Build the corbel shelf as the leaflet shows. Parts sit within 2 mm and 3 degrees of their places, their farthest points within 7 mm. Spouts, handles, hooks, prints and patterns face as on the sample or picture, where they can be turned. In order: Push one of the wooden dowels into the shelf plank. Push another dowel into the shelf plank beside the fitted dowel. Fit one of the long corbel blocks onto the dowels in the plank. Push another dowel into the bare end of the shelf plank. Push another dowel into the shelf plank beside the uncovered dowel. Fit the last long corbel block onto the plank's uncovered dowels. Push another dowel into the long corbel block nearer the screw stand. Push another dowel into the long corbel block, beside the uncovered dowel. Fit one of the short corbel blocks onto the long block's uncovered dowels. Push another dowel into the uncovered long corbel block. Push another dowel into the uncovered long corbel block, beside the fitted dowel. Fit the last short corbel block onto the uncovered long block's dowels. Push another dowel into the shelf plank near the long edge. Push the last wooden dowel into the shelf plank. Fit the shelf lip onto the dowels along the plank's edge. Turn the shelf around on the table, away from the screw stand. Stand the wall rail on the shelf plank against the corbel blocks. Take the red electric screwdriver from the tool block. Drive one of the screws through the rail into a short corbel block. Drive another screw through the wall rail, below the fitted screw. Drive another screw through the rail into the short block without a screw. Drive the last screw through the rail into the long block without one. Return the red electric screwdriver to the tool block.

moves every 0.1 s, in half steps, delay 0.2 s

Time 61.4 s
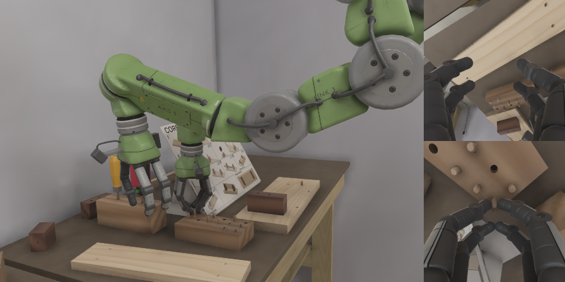C510 R482593503497599510404500471006t518490647i518512647m482508647r482493647e560524480 L464567439511599508443499582057t518537646i518463646m482464646r482537646e526523405

Rr500512494
hold
R502498501m500489495
R502492501
R504482501
R504468501
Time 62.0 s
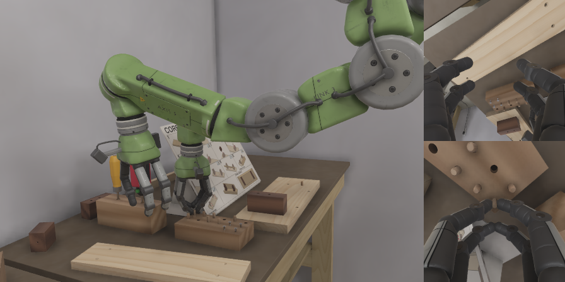C510 R482593503497599510404500471003t518492647i518510647m482506645r482495646e560524480 L464567439511599508443499582057t518537646i518463646m482464646r482537646e526523405

R512458509
R524456520
R541466537
R555476553
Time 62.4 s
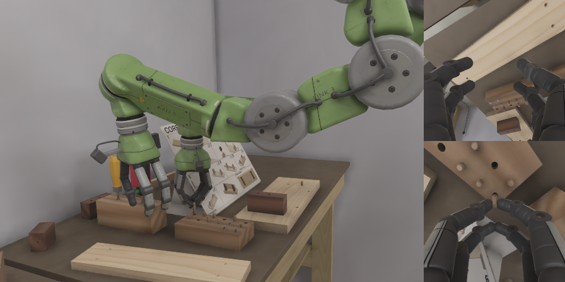C510 R483588504497599510404500471003t518492647i518510647m482506645r482495646e561524480 L464567439511599508443499582057t518537646i518463646m482464646r482537646e526523405

R566488564501498498500
R571496568
R574498571
R574498571
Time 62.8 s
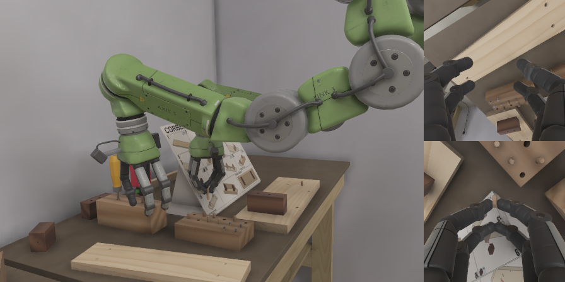C510 R494582515496599510405499470003t518492647i518510647m482506645r482495646e569528484 L464567439511599508443499582057t518537646i518463646m482464646r482537646e526523405

R574498571500498500500
R574498571
R572500570
R572500570
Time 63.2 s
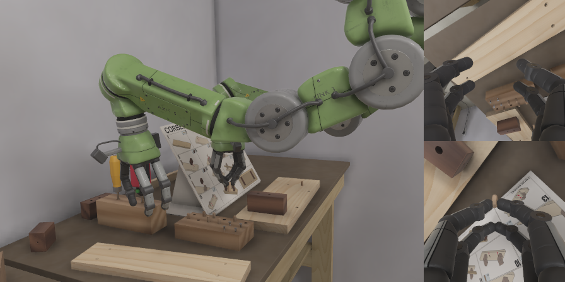C510 R509581530496599510405499469003t518492647i518510647m482506645r482495646e579533488 L464567439511599508443499582057t518537646i518463646m482464646r482537646e526523405

R574500571501498498500
R574498571
R572498568
R572498568
